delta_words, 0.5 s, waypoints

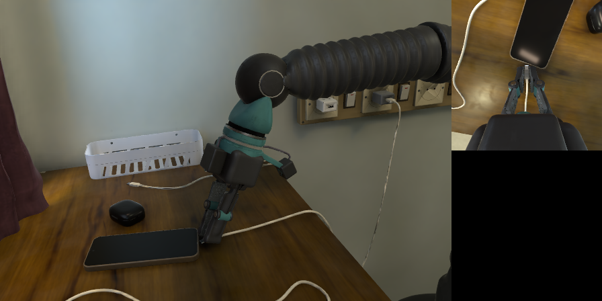R -42 329 511, -38 91 -19, -44 0 90, 9. Camera 1100, -2 37 93, 100 6 0

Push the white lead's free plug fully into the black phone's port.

R left 3 down 1 tipaway 0 close 9
